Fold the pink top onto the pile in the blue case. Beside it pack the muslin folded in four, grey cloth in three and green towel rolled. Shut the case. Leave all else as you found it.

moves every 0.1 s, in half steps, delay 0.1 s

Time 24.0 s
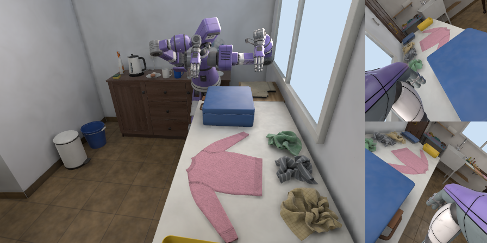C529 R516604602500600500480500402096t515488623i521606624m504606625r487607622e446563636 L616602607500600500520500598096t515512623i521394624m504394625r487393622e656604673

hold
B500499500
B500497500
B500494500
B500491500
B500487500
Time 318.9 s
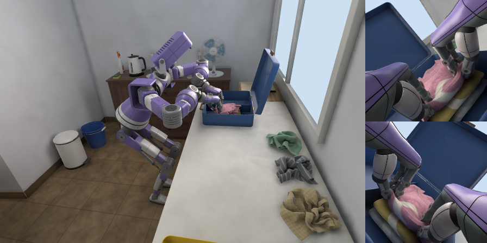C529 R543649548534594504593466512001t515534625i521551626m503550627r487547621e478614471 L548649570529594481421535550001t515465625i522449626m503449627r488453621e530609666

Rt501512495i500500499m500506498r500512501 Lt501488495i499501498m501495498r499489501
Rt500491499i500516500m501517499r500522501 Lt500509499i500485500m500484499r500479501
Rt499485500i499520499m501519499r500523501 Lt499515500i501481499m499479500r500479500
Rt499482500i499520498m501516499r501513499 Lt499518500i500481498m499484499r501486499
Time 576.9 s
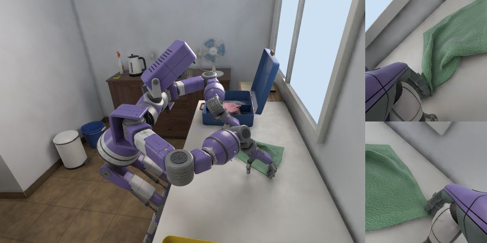C529 R570664422495600495599504487071t515504625i521589625m504589625r487590622e488616381 L553663496494599515401492511037t515479624i521427625m504427625r487426621e532605567

R487502496 L482502505
R489502496 L484500505
L489500503i500500501
L496502501
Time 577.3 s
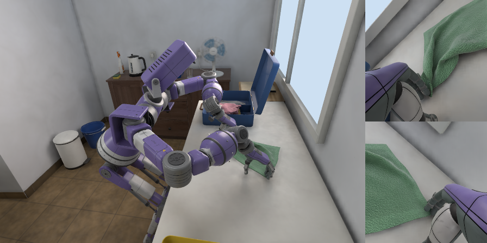C529 R568664422495600495599504487070t515504625i521588625m504589625r487590622e486616380 L549663497494599515401492511037t515479624i521427625m504427625r487426621e532605568

Ri500499500
L500502500
Rt500499500i500498500 Lt500499500i501501500m500501500r500501500
R500492500t500505500i500493500m500494500r500494500 L499490502
R500476500t500511500i500488500m500488500r500488500 L501474504
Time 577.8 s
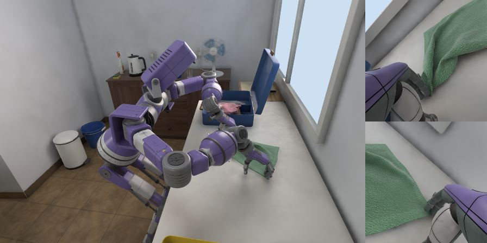C529 R568664422495600495599505487068t515504625i521586625m504588625r487588622e486615380 L549663497493599515401492511036t515479624i521427626m504428625r487427621e532605568

R500462500i500487500m500488500r500488500 L503456503500504500500i500501499
R500456500500502500500t500510500i500495500m500489500r500489500 L506444502498508499500
R499460502503506499500t500509500i500495500m500495500r500495500 L516442495496512499500
R499468504503510499500t500502500i500497500m500499500r500494500 L531448487496516501500
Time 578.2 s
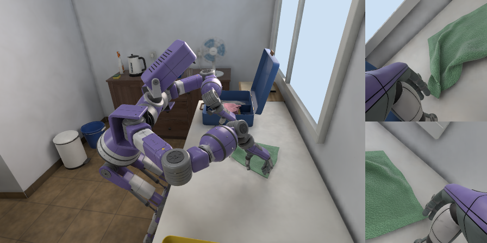C529 R568656422495600496599504485042t515518625i521575625m504574625r487574622e486612380 L550652497495599514402492516035t515479624i521428625m504428625r487427621e530601570

R496478505501510498500t501513498i500489499m500495499r500499500e505494504 L546456481494520500500e494482505
R496482505501508498500t500502500i500499500m500499500e502488501 L553466477494520500500e499484502
R496482505501510498500t501511498i500495499m500496499r500501500 L554472475494520498500
R496484505501510498500t500496500i500504500m500501500 L553480472492522498500
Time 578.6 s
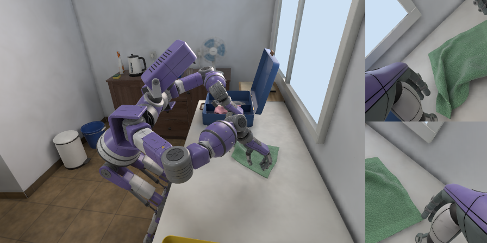C529 R567651423496600497598503478030t515525624i521569625m504571625r487573622e487610380 L560644492496599511405493530036t515479624i521428625m504428625r487427621e530598570

R496484507503510499500 L554486469492522500500
R495484509503510497500i500504501 L554490467492522500500
R495484509501512496500 L553492464492524498500
R495484509501512498500 L552492462492524498500
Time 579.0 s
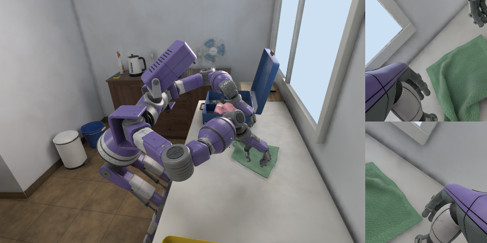C529 R566648424498600499596501471036t515521624i521572625m504572625r487573622e488609381 L572642485498600506411495546036t515479624i521428625m504428625r487427621e532600567

R495486509503510499500 L551494457492522498500
R495488509503510499500 L550496455492522498500e513502466
R495490509501510498500 L544498459494520498500e513504464
R496492507501506498500 L535500469494514498500e509506471
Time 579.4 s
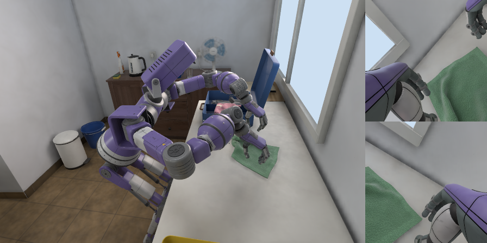C529 R565645426499600500593500464036t515521624i521572626m504572625r487573622e489608382 L582641476499600502420498559035t515479624i521428625m504428625r487427621e535601560

R496496505500504500500 L523502480496508499500
hold
hold
hold
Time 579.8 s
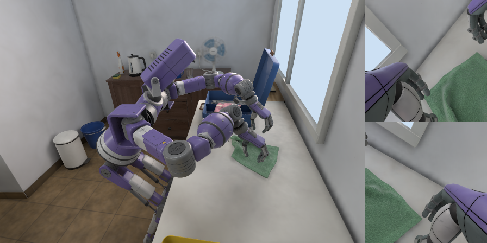C529 R564645427499600500592501462036t515521624i521572626m504572625r487573622e489607382 L585641474500600500422500562035t515479624i521428625m504428625r487427621e535602557

L500498500500500500500
hold
R502500501 L503500499
R510504501 L513506493
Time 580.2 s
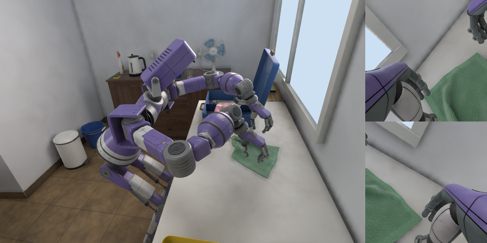C529 R565645427500600500592500462036t515521624i521572626m504572625r487573622e489607382 L585641473500600500422500562035t515479624i521428625m504428625r487427621e535602557

R520510502500502500500 L526512485
R527516502 L536518478
R530518503502502501500 L541524475
R530524503502504501500 L541530475
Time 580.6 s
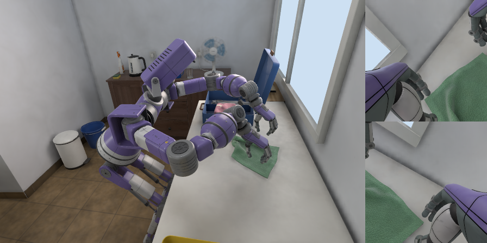C529 R570647428499600501592501461036t515521624i521572626m504572625r487573622e492608385 L592644470499600500422499562035t515479624i521428625m504428625r487427621e537604550

R529528503500504500500 L538534478
R524536503500504500500 L531542480
R516542501500504500500 L523550486
R508546500 L513554493
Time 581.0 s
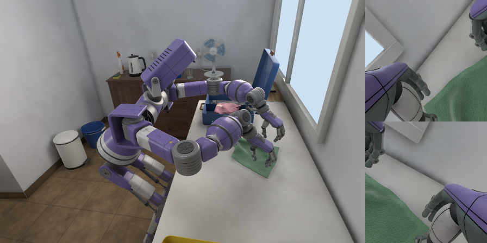C529 R575654428498600501591502458036t515521624i521572626m504572625r487573622e495612388 L598653466499600500422499562035t515479624i521428625m504428625r487427621e538609543

R504546499 L505554497e498520499
R500538500 L500546500
R500528500 L500532500
R500516500 L500520500
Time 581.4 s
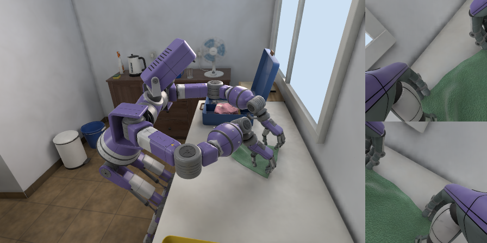C529 R575662428499600501591502458036t515521624i521572626m504572625r487573622e495615388 L599662465500600500422500562035t515479624i521428625m504428625r487427621e538612543

R500506500 L500506500
hold
hold
hold
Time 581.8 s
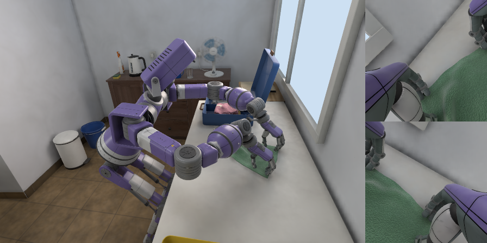C529 R575663428499600501591501458036t515521624i521572626m504572625r487573622e495616388 L599663465500600500422500562035t515479624i521428625m504428625r487427621e538613543

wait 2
R500502500 L499502502
R500504500 L499506502
R500506500 L500510500
R500508500 L501508498
R500508500 L500508500
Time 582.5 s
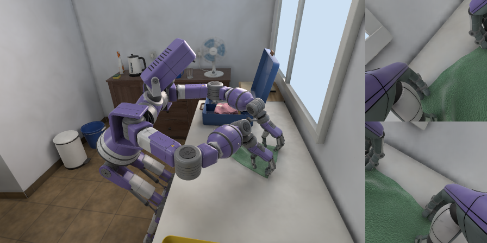C529 R575664428499600501591501458036t515521624i521572626m504572625r487573622e495616388 L599664465500600500422500562035t515479624i521428625m504428625r487427621e538614543

R500508500 L500510500
Li500499501
Rm500500501 Lm500499501
R500508500t500500501 L500510500
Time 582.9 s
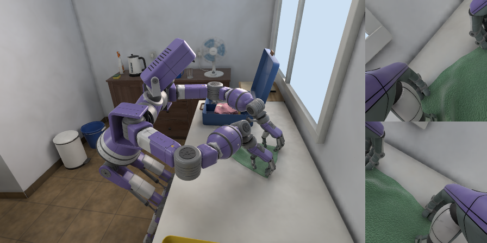C529 R575664428499600501591501458036t515521624i521572626m504572625r487573622e495617388 L599664465500600500422500562035t515479624i521429625m504428625r487427621e538614543

Li500498500
Rt499500501
Rm500501500
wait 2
Rt500504500i500497500m500498501r500497500 Lt500498500i500500501m500501500r500502500
Rt500507500i500495500m500496501r500494500 Lt500495500i500504500m500505500r500504500
Rt500507499i500494500m500495500 Li500505500r500504500
Rt500507500i500494500m500494500r500494500 Lt500495500i500506500m500505500r500504500
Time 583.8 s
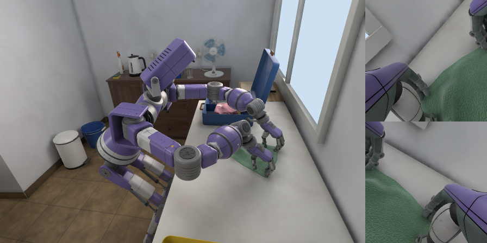C529 R575664428500600501591501458029t515526625i521569626m504569626r487569622e495617388 L599664465500600500422500562031t515476624i521430625m504431625r487430621e538614543

Rt500506500i500494500m500495500r500494500 Lt500496500i500505500m500505500r500504500
Rt500505500i500494500m500495500r500494500 Lt500496500i500505500m500505500r500504500
Rt500506499i500494500m500495500r500494500 Lt500495500i500505500m500505500r500504500
Rt500506499i500494499m500495500r500494500 L499512502t500495500i500505500m500505500r500504500
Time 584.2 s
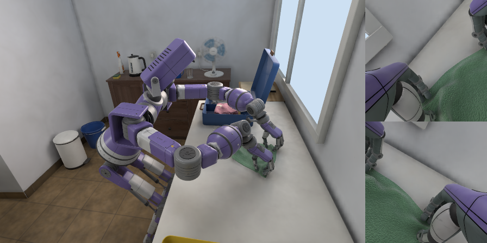C529 R575664428499600501591501458016t515532625i521562626m504563625r487562622e495617388 L599664465500600500422500562020t514472624i521437625m504437625r487435621e538614543

Rt500505500i500494500m500495500r500494500 Lt501495500i500505500m500505500r500504500
Rt500504500i500495500m500495500r500494500 Lt501495500i500505500m500505500r500504500
Rt500505500i500495500m500495500r500494500 Lt501495500i500505500m500505500r500504500
Rt500506499i500493499m500495500r500494500 Lt500495500i500505500m500505500r500504500
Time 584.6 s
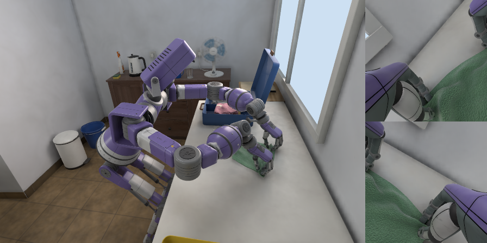C529 R575664428499600501591501458006t515536625i521556626m504557625r487554622e495617388 L599664465500600500422500562009t515467625i521443626m504443625r487440621e538614543

R500508500t500504499i500493499m500494499r500494499 Lt500494500i500505500m500505500r500504500
Rt500502499m500494499 L500510500t500493500i500506500m500505500r500504500
Rt500511497i499494498m500497499 Lt500497499i500506499m500506500r500505500
Rt502526491i499487495m501494497 Lt501490497i500504498m500503498r500506500
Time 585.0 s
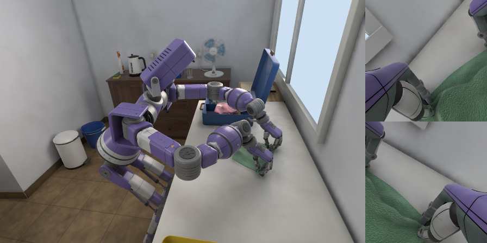C529 R575664428499600501591501458004t515534626i521553626m504554626r487548621e495617388 L599664465500600500422500562004t515465626i521448626m504446626r487445621e538614543

Rt504538482i498481490m501491494 Lt502475491i499512495m501507496r500507500
Rt505541479i498478488m501489493 Lt504462483i498518491m501510494
Ri497478489m501488494 Lt505457478i497520489m501512494
R500506500m501488494 Lt505458479
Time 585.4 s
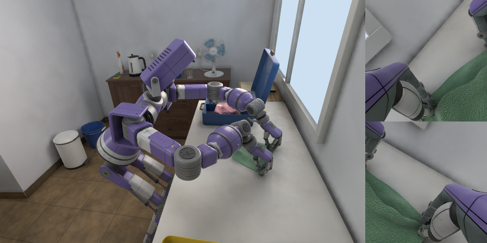C529 R575664428499600501591501458001t516538625i521553626m504555625r487547621e495617388 L599664465500600500422500562000t514463625i521450626m503449624r487453622e538614543

hold
R500508500 Li497522489
hold
L502512501i497523489
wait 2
R500510500 Lt506460479
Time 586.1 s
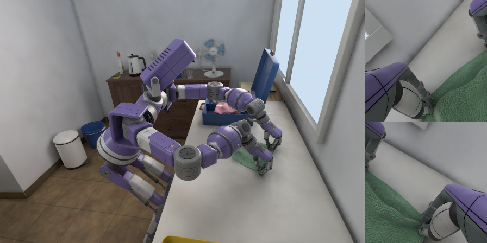C529 R575664428499600501591501458001t516538625i521554626m503555626r487547621e495617388 L599664465500600500422500562000t514462625i521449626m502450624r487453621e538614543

Lm503510495
hold
R500508500
hold
L499510502
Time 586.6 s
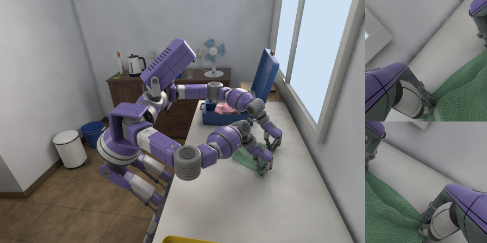C529 R575664428499600501591501458001t516538625i521554626m503555626r487547621e495617388 L599664465500600500422500562000t515461625i521449626m505449625r487453621e538614543

hold
hold
L500512500
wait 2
R500498500498500499500 L499500502500498500500
R497486501497500497500 L496488505499498497500
R497472501497500495500 L494474505497500495500
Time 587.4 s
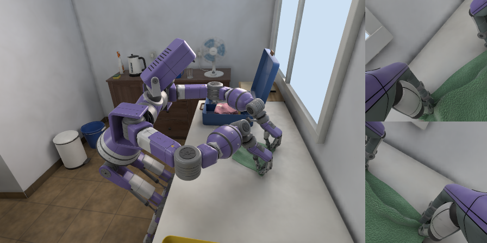C529 R575663428500600500591500458001t515538625i521554626m503555626r487547621e495616388 L599664466501600500421501562000t515461625i521449626m506449625r487453621e538614544

R495462503496500492500 L491462503495500494500
R495458503496498492500 L490458505495500494500
R495460503495498494500 L492460506496500492500
R497466503495500494500 L494468505
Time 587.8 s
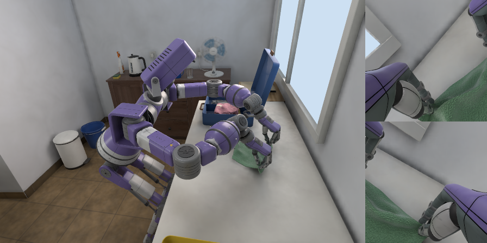C529 R574656429505600497591494459001t515538625i521554626m503555626r487547621e494614387 L597656466505600497422506562000t515461625i521449626m506449625r487453621e538611547

R497476503 L497476503499500497500
R497488501 L497486501
R500496500
hold
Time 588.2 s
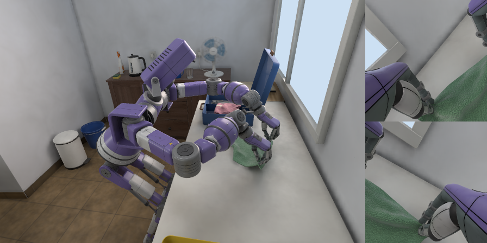C529 R574652429507600496591492458001t515538625i521554626m503555626r487547621e494612387 L597652467507600496422508562000t515461625i521449626m506449625r487453621e537609550

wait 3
R500500500
hold
hold
R493484502497496495500 L491486503497498495500
R486468506496494492500 L481468509496494492500
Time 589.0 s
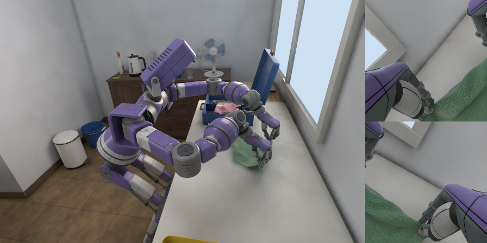C529 R574652429507600496591492459001t515538625i521554626m503555626r487547621e494612387 L596652467507600496422508562000t515461625i521449626m506449625r487453621e537609550

R477452507495492490500e484476483 L470452516495492490500e490476539
R472446508495492490500 L464444516495492490500e490472539
R472442508495492490500 L461444517495492488500e487472540
R474444509495490490500 L462442515493492487500
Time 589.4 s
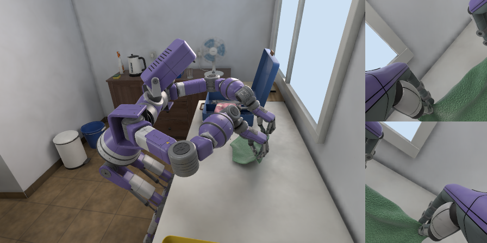C529 R570643430514599493592485464001t516538625i521554626m503555626r487547621e492608385 L591643469514599493419515557000t515461625i521449626m506449625r487453621e536605556

R472446508493490489500i498476489 L461444517493492489500
R472446510493490487500 L461446517495492490500
R472444510493492487500 L459444519495490488500
R470444509495492488500i498476488m501487494 L457446516495490488500
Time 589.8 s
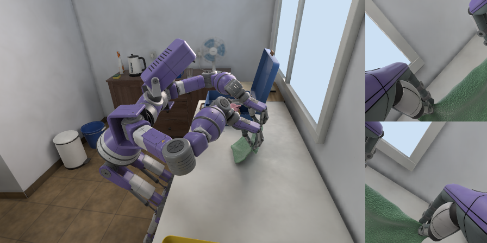C529 R564630432524597490592474472001t515538625i520554626m503555626r487547621e488603382 L582630473524597489418526551000t515461625i521449626m506449625r487453621e533600565

R470446509495490490500 L457446518495490490500
R472448510497490491500e483476488 L457448516495490490500
R472450510497490491500t505539479e482474492 L457448516497490491500
R470448509497488491500e480476490 L455448515497490491500e488468511
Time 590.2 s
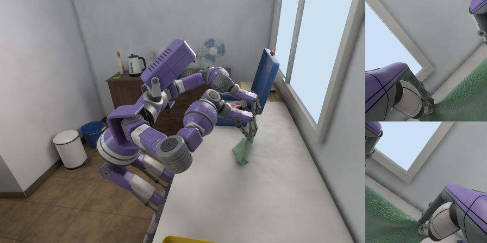C529 R559620434531594488592467478001t516538625i522553626m502555626r487547621e485600380 L575620476532594488417534544000t515461625i522449626m506449625r487453621e531597568

R470448509497488491500 L455450515499490491500e489466507
R470448509497488489500 L455448517499488489500e490466505
R470450509497490489500 L453450517497488489500e490466499
R472454510497490491500 L453454515497490491500
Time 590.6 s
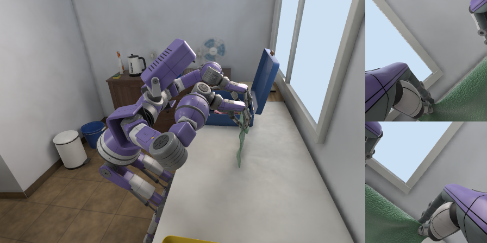C529 R552608436541591489590458488001t516538625i522553626m502554626r487547621e480594377 L564608480541591489417542536000t515461625i522449626m506449625r487453621e528589569

R476460509496492492500 L462460513498492493500
R483470507497494495500 L472472510499494496500
R491484503499496497500 L484484505499496497500
hold
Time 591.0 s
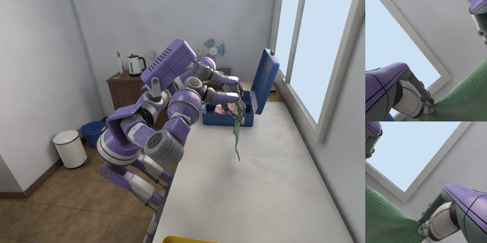C529 R547600438546588490588454494001t516538625i522553626m502554626r487547621e478592377 L557600483546588489417547531000t515461625i522449626m506449625r487453621e527584569

hold
L502500501502500501500
hold
hold
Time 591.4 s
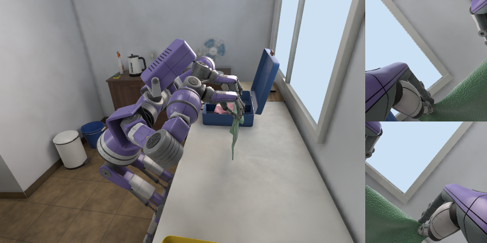C529 R547600438546588490588453494001t516538625i522553626m502554626r487547621e478592377 L557600483546588490417547530000t515461625i522449626m506449625r487453621e527584569

L500502500
hold
hold
hold
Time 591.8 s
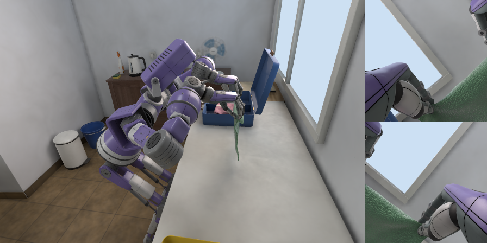C529 R547600438546588490588454494001t516538625i522553626m502554626r487547621e478592377 L557600483546588490417547530000t515461625i522449626m506449625r487453621e527584569

hold
hold
hold
hold
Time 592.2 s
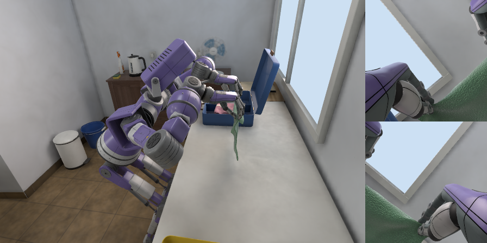C529 R547600438546588490588454494001t516538625i522553626m502554626r487547621e478592377 L557600483546588490417547530000t515461625i522449626m506449625r487453621e527584569

hold
hold
hold
hold
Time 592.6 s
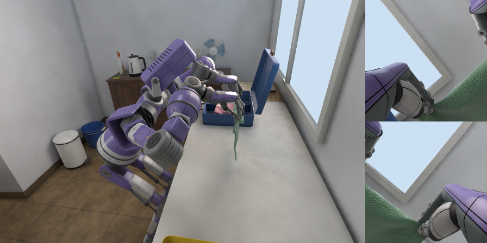C529 R547600438546588490588454494001t516538625i522553626m502554626r487547621e478592377 L557600483546588490417547530000t515461625i522449626m506449625r487453621e527584569

hold
hold
hold
hold
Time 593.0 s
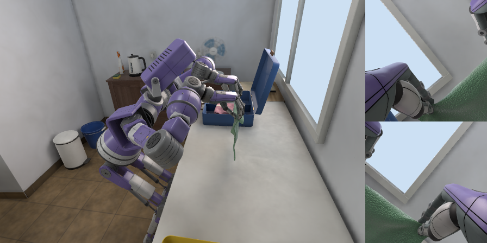C529 R547600438546588490588454494001t516538625i522553626m502554626r487547621e478592377 L557600483546588490417547530000t515461625i522449626m506449625r487453621e527584569

hold
hold
hold
hold
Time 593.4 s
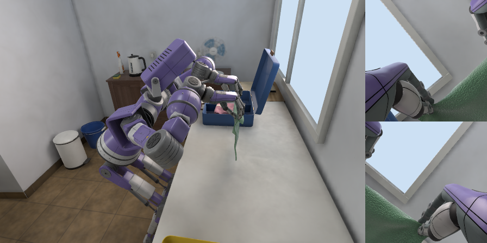C529 R547600438546588490588454494001t516538625i522553626m502554626r487547621e478592377 L557600483546588490417547530000t515461625i522449626m506449625r487453621e527584569

hold
hold
hold
hold
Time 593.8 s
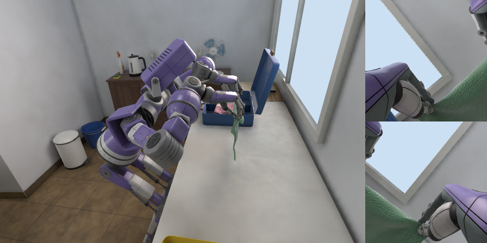C529 R547600438546588490588454494001t516538625i522553626m502554626r487547621e478592377 L557600483546588490417547530000t515461625i522449626m506449625r487453621e527584569

hold
hold
hold
hold
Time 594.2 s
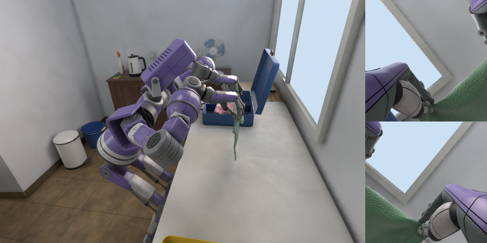C529 R547600438546588490588454494001t516538625i522553626m502554626r487547621e478592377 L557600483546588490417547530000t515461625i522449626m506449625r487453621e527584569

hold
hold
hold
hold
